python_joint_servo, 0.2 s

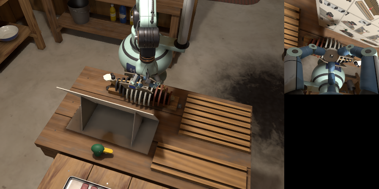R joints -19 7 118 -2 51 120, 379 125 1094, 1 0 -100, -17 -99 0, 32, tips 0 -25 131, 21 12 131, -21 11 131. Torso joints 321. Base. Camera 1059 305 1882, -61 -17 -77, -30 95 2
arm.servo_j([-0.328, 0.124, 2.051, -0.038, 0.894, 2.095])
arm.gripper.move(0.032)
arm.move_thumb(0.000, -0.025, 0.131)
arm.move_index(0.021, 0.012, 0.131)
arm.move_middle(-0.021, 0.011, 0.131)
torso.move(0.321)
base.move(0.000, 0.000, 0.000)

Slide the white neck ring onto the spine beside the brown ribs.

arm.servo_j([-0.432, 0.107, 2.191, -0.041, 0.777, 2.206])
arm.gripper.move(0.017)
arm.move_thumb(0.000, -0.017, 0.128)
arm.move_index(0.009, 0.006, 0.125)
arm.move_middle(-0.010, 0.006, 0.126)
